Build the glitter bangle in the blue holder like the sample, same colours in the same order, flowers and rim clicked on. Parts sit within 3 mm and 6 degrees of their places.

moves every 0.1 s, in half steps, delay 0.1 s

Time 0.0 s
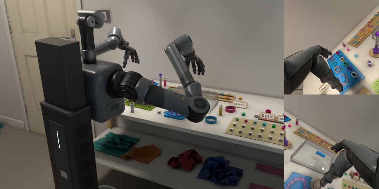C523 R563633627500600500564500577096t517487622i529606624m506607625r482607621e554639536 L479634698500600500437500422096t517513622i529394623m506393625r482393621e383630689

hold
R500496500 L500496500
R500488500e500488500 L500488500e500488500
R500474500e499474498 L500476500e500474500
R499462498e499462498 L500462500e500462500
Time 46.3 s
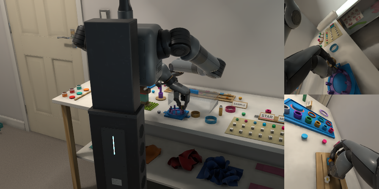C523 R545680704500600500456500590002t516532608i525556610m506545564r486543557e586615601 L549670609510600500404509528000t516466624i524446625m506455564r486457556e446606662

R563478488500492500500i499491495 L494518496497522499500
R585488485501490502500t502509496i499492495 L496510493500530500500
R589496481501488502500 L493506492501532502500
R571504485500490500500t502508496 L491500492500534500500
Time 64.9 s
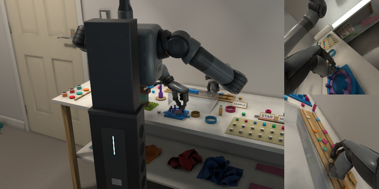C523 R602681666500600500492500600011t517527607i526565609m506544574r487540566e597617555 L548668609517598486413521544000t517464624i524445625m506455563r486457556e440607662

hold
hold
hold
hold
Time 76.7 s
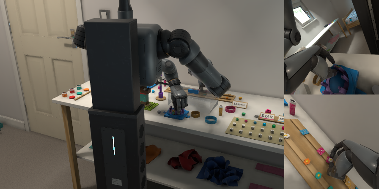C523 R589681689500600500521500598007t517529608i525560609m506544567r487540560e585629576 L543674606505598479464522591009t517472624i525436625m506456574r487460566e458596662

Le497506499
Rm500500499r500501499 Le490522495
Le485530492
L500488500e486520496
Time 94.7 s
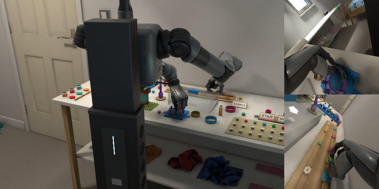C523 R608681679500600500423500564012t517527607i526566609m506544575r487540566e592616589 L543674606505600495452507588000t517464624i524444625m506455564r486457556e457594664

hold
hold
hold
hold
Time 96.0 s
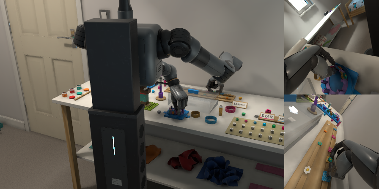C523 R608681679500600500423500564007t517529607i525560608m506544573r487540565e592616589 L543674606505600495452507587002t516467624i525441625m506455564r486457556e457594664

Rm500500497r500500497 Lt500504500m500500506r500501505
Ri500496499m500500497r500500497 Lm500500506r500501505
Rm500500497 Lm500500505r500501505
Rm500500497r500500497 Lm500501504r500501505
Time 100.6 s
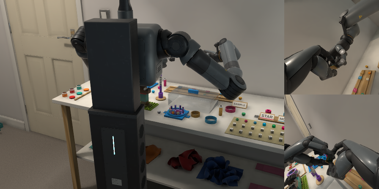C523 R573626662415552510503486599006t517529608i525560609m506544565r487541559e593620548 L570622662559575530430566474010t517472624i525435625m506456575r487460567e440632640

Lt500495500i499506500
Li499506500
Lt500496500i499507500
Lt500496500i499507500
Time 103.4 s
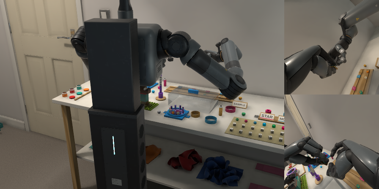C523 R576626662416553509502487599010t517528608i526564609m506544574r487540566e594620549 L566622660558576528428565476000t516465623i524446625m506455564r486457556e438632640

R510534524504488473500 L464540436499526521500t503490497
R498544526506486468500 L470548428497530524500
R492546526506486468500 L474550427497530524500
R490546527505486469500 L477552423495532525500e487462538
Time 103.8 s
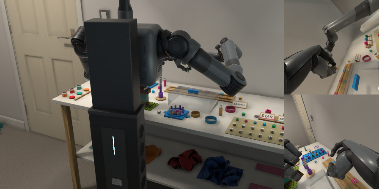C523 R578634667427568503490484598010t517528608i526564609m506544575r487540566e596618555 L558631646550585517415552490000t516465623i524446625m506455564r486457556e429628646

R489544525505484469500 L478552425495532525500
R489544525506484468500 L478554427497530524500
R487544525506486468500 L480556427497530524500
R487546523506486468500 L483556428498530526500
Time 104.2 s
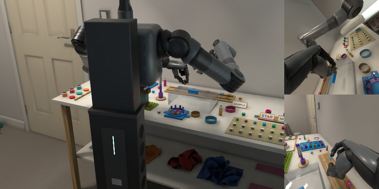C523 R576645672445583498474484595010t517528608i526564609m506544575r487540566e596618563 L553643629537593505407536510000t516465623i524446625m506455564r486457556e428621652

R486546521506486468500 L483558430498530526500
R486546521506486468500 L485562434497530524500
R486546521506486468500 L486564439497528522500
R486548521505486469500 L492560456497522518500
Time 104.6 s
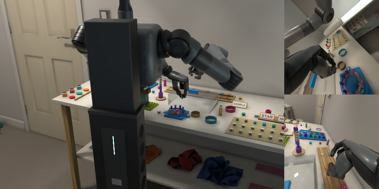C523 R574656677466594497460488591010t517528608i526564609m506544575r487540566e596618569 L549656613519598497407519530000t516465623i524446625m506455564r486457556e434616656

R486548521505486469500 L497554478497514511500
R485548520506484468500 L498532492
R487550517506486468500
R489546512505490475500 L500500500500500500500
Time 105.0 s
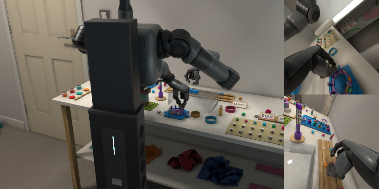C523 R572667681490599498447496585010t517528608i526564609m506544575r487540566e594619574 L548666609512599494409513538000t516465623i524446625m506455564r486457556e439616657

R494542506503492484500 L500498500
R499526503
hold
hold
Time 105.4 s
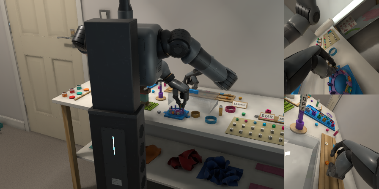C523 R572674683500600500443500582010t517528608i526564609m506544575r487540566e593621577 L548666609512599494409513538000t516465623i524446625m506455564r486457556e439615657

hold
Lt503489497
R500500500
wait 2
R498516501 L501504497503496503500
R500530500 L503508497506492506500
R500532500 L503510497
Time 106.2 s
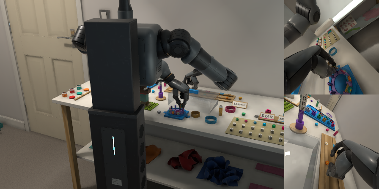C523 R571676683499600500443500582010t517528608i526564609m506544575r487540566e592621577 L548666609511599495408512537000t516465623i524446625m506455564r486457556e440616656

R500524500 L502510499
R500514500 L500510500
L498508501
hold
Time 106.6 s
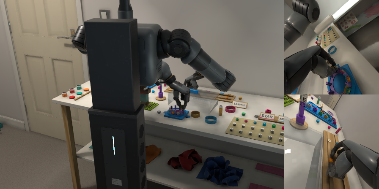C523 R572681683499600500443500582010t517528608i526564609m506544575r487540566e591623577 L549668608509600497407509535000t516465623i524446625m506455564r486457556e441617655

hold
R500500500
L500500500
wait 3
Rt500505499i500495500 L500512500500498500500
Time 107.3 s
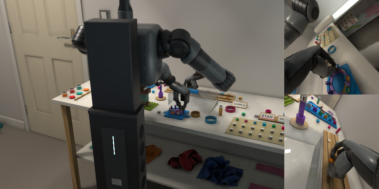C523 R572681683499600500443500582010t517528608i526564609m506544575r487540566e591623577 L549669608509600497407510535000t516465623i524446625m506455564r486457556e440618655

L500526500501500497500
Rt500504500i500495500 L497524497501510497500
Ri500495500 L494518496500520500500
Ri500495500 L492510494501530502500
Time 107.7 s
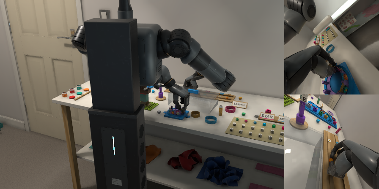C523 R571681683500600500443500582002t517532608i525559609m506544575r487540566e591623577 L548673608510599497409510540000t516465623i524446625m506455564r486457556e440619654

Rt500497500i500499500 L492502494500534500500e530440534
Rt500501499i500499499m500500499r500500499 L492500494500536500500e534436533
R500498500t501503498i500498498m500500497r500500497 L490500495498534501500e536438526
R497482503 L490500495498534501500e537438522
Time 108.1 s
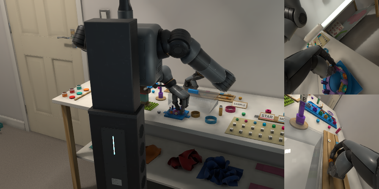C523 R571681683499600500443500582002t517531607i525557609m506544574r487540566e591623577 L547674607509599495422510562000t516465623i524446625m506455564r486457556e446607661

R493468511t501504499i500496499m500500497r500500497 L491500497501534502500e538448513
R478470537t500504499i499495498m500500497r500500497 L489500497501536502500e534458508
R464478562t500505499m500500497r500500497 L488498496500536500500e528474501
R453486576499500498500t501506498i500494497m500500497r500500497 L489498497498534501500e520488498
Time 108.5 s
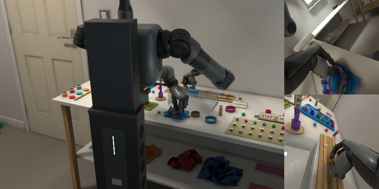C523 R568676688499600500443500582002t517532608i525557609m506544570r487540562e591622580 L544674606507600493441510580000t516465623i524446625m506455564r486457556e453596664

R452488577t501507497m500500497r500500497 L489500499498530501500e515504493
R460490564i499493497m500500497 L495500497500518500500
R471492545
R485494524m500500497r500501498
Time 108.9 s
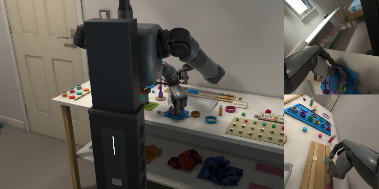C523 R559673703500600499443501582002t517532608i525556609m506544566r487540559e584621596 L543674605506599492455510589000t516465623i524446625m506455564r486457556e456595663

hold
hold
Rm500501499r500502499
hold
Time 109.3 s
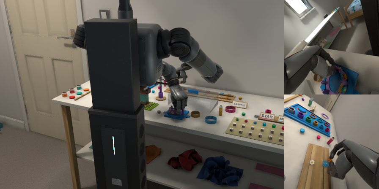C523 R558673705500600500443500582002t517532608i525556610m506544564r487542557e582620599 L543674605506600492455510589000t516465623i524446625m506455564r486457556e456595663

hold
R502518499500504500500t501511496i499490494r500500501
R502534499500508500500t502513494i499488492
R500534500500508500500
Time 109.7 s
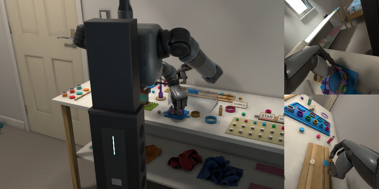C523 R558676705500600500445500584002t517532608i525556610m506545563r486543557e582621599 L543674605506600492455510589000t516465623i524446625m506455564r486457556e456595663

R501522502t503514494i499487492 Li499510496
R500520500r500500499
R498520501
R499524498
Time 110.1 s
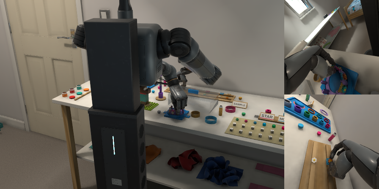C523 R558680706500600500447500585002t516532608i525556609m506545563r486543557e580622599 L543674605506600492455510589000t516465623i524446625m506455564r486457556e456595663

R499530498
R499530498 L501500502
R499526498
R499514498
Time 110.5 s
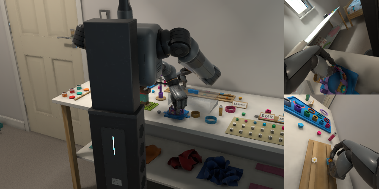C523 R558680706500600501447499585003t516531607i525556609m506545563r486543556e579623599 L543674605506600492455510589000t516465623i524446625m506455564r486457556e456595663

R501502497
R499500498
R499500498
hold
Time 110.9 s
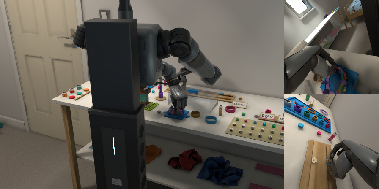C523 R558680706500600500447500585002t516532608i525556610m506545563r486543556e580623599 L543674605506599492455510589000t516465623i524446625m506455564r486457556e456595663

hold
R501502497
hold
Rt501507497i499493496 Lt504489496
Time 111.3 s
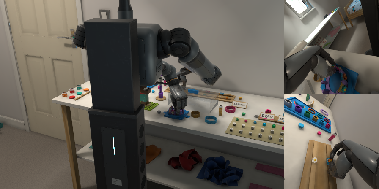C523 R558680705500600500447500585002t516532608i525556610m506545563r486543556e580623599 L543674605506599492455510589000t516465623i524446625m506455564r486457556e456595663

Rt500499500i500499500
Ri500501500
Rt500498500i500502500 Lt503489497
Rt500497500i500503500
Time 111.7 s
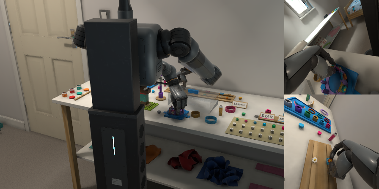C523 R558680705500600500447500585002t516532608i525557610m506545563r486543556e580623599 L543674605506600492455510589000t516465623i524445625m506455564r486457556e456595663

Rt500496500i500504500
Rt501493500i501509500m500499504r500499504
Rt501495500i501507500m500500506r500497506
R498498501t501498500m500500506r500498507
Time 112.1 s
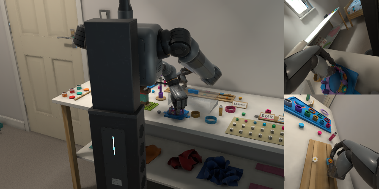C523 R558680705500600500447500585011t516526608i525564610m506544566r487542558e580623598 L543674605506599492455510589000t516465623i524445625m506455564r486457556e456595663

Rt500502500m500500506r500499506
Ri500500499m500500505r500500504
Rm500499504r500500503
R499500503500494500500
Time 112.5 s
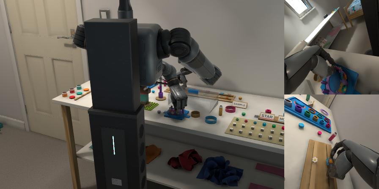C523 R558680705500600500447500585012t517527608i526566609m506544573r487540565e580623598 L543674605506599492455510589000t516465623i524445625m506455564r486457556e456595663

R499498503500484500500m500500501
R501498502500478500500
R503498501500474500500
R501498502500472500500
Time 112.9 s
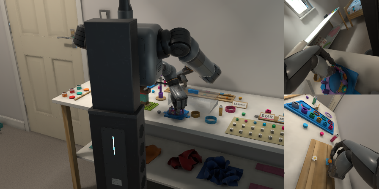C523 R558680706500600500437500578011t517527608i526566609m506544574r487540567e580621601 L543674605506600492455510589000t516465623i524445625m506455564r486457556e456595663

R499498503500474500500
R499502503500480500500
R501508502
R500508500
